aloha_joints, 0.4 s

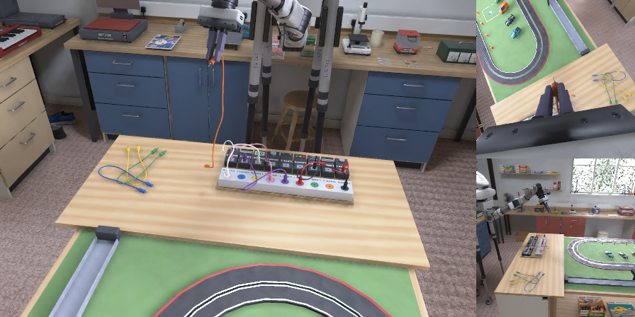R joints -7 116 72 42 98 93 -22, 927 -194 528, 48 -11 -87, -25 -97 -1, 12. Torso joints 672. Base. Camera 1869 21 890, -80 -12 -58, -17 99 2
[-0.121, 2.018, 1.264, 0.731, 1.702, 1.628, -0.387, 0.11, 0.672, 0.000, 0.000, 0.000]

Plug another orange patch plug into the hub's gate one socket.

[-0.124, 2.017, 1.263, 0.734, 1.701, 1.628, -0.387, 0.00, 0.672, 0.030, 0.069, 0.002]
